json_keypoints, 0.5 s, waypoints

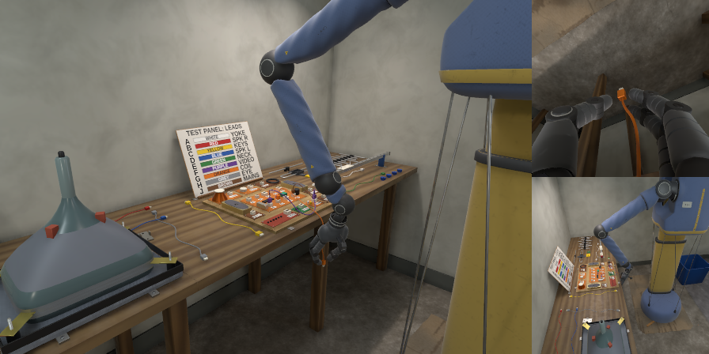R 78 -554 566, -7 -32 -94, 90 -43 8, 26, tips 0 -25 176, 15 23 178, -15 24 178. Base. Camera 960 195 1232, -59 -75 -29, -78 62 0
{"arm": {"points": [86.1, -515.8, 678.9, 57.4, -544.7, 563.8, 98.8, -564.2, 567.5], "thumb": [0.0, -25.1, 176.3], "index": [15.2, 23.1, 178.1], "middle": [-15.2, 23.6, 178.1]}, "base": [0.0, 0.0, 0.000]}

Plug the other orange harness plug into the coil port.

{"arm": {"points": [86.1, -519.0, 674.4, 61.8, -550.0, 559.6, 94.4, -565.3, 562.6], "thumb": [0.0, -20.3, 176.2], "index": [15.2, 17.8, 177.9], "middle": [-15.2, 17.8, 178.0]}, "base": [0.1, 0.0, 0.000]}
